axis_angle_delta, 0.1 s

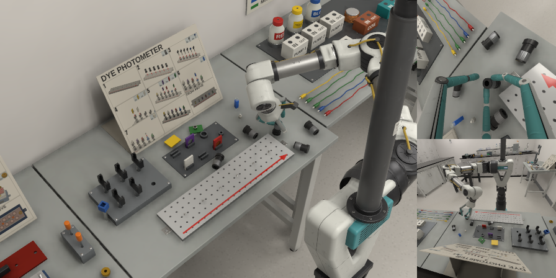R 541 -319 47, 13 -51 -85, -22 82 -53, 31, tips 0 -27 199, 17 9 199, -17 9 199. Base. Camera -278 704 1406, 51 -43 -75, -65 -76 0

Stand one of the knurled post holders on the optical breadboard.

position: -0.1 0.6 -0.1; rotation: -0.94 -0.34 0.02 5.9; gripper: 1.6; thumb: 0.0 0.0 0.0; index: -0.3 0.0 -0.1; middle: 0.3 -0.1 -0.1
base: 0.0 0.0 0.0
